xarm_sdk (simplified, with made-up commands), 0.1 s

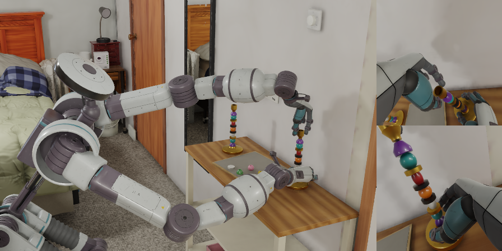R 1047 6 859, 18 81 -56, 98 -14 11, 58, tips 21 19 154, 30 98 155, 6 98 155. L 1040 6 1075, 0 0 -100, -74 -67 0, 11, tips 8 -37 153, 35 -80 155, 9 -55 87. Base. Camera 370 -1829 1787, 10 93 -34, 99 -10 0
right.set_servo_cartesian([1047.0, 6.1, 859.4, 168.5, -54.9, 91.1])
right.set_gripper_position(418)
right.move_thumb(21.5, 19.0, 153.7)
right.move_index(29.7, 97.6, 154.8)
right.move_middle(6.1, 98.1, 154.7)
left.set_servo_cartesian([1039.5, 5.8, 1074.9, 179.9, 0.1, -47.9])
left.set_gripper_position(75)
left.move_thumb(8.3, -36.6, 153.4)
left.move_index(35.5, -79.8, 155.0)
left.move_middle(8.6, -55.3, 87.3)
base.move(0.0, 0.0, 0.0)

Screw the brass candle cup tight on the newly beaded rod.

right.set_servo_cartesian([1048.5, 6.1, 853.1, 168.3, -54.6, 91.1])
right.set_gripper_position(313)
right.move_thumb(16.4, 23.8, 152.1)
right.move_index(29.7, 97.4, 154.8)
right.move_middle(5.7, 95.6, 154.6)
left.set_servo_cartesian([1040.9, 5.7, 1073.7, 179.8, 0.1, -48.0])
left.set_gripper_position(122)
left.move_thumb(20.5, -32.7, 152.9)
left.move_index(23.3, -82.1, 154.5)
left.move_middle(8.6, -55.3, 87.0)
base.move(0.1, -0.1, 0.0)
